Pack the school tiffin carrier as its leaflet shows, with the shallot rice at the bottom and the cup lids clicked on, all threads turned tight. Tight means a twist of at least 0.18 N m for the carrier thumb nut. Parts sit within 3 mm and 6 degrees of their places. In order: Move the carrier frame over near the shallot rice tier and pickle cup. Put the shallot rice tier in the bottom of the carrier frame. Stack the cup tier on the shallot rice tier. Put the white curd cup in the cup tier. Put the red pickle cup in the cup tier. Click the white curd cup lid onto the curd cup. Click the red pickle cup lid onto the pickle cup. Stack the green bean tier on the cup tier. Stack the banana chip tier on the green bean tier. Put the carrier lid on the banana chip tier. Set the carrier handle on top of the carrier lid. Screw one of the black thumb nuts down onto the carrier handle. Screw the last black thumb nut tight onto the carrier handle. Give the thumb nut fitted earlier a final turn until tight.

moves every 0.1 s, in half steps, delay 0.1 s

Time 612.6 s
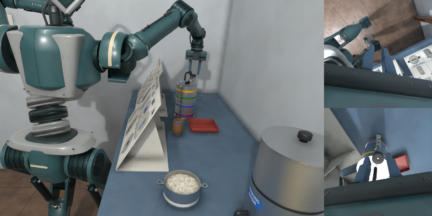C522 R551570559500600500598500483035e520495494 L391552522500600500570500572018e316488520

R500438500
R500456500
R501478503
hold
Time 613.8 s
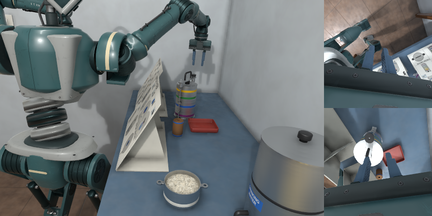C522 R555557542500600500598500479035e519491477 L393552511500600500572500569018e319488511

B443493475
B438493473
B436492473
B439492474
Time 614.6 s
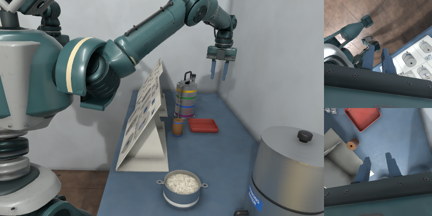C522 R564556470500600500594500465035e519491412 L399552463500600501582500558018e326488474

B481497492
hold
hold
hold
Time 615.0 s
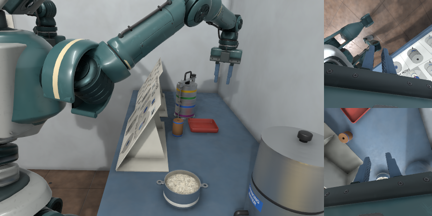C522 R564556463500600500593500464035e519491405 L400552458500600500582500557018e326488470

hold
hold
hold
hold
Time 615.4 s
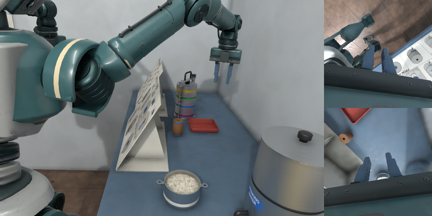C522 R564556464500600500593500464035e519491405 L400552459500600500582500557018e326488470

R495512481500488500500
R489524460500474500500
R485536437500460500500
R480546423500444498503
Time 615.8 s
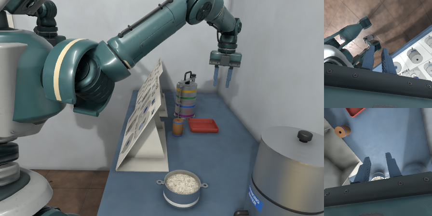C522 R563560458500600500597500476035e519489401 L400552458500600500582500557018e326488470

R476554408500426498500
R472560399500412500500
R472560397500404500500
R472558399500400500500
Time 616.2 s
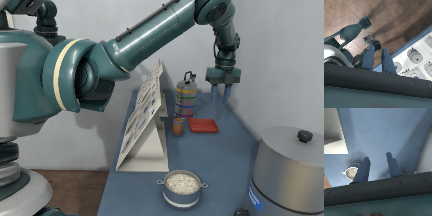C522 R556574435501600500590499543038e525490373 L400552458500600500582500557018e326488470

R473554403500400500500
R475552406498400500503
R476548408498400500500
R478546408498402500500
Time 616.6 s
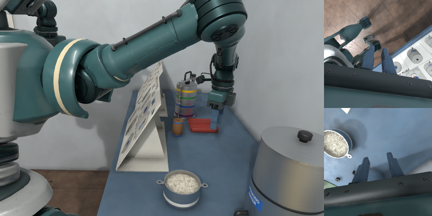C522 R551585418500600501544499590041e525496357 L400552458500600500582500557018e326488470

R479542406498400498500
R479540406498400498503
R477536406498400500500
R477534404500400500500
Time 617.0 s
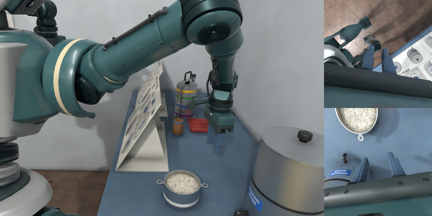C522 R546594398500600500471500596044e519496343 L400552458500600500582500557018e326488470

R479532402500400500500
R479530402500400498500
R482530401498398498500
R484528397498398498504
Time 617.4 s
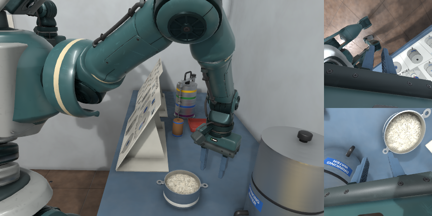C522 R541602374501600501409500542044e508494330 L400552458500600500582500557018e326488470

R489524393498402500500
R495520392498406500505
R509522392500410500500
R523524390500412498500
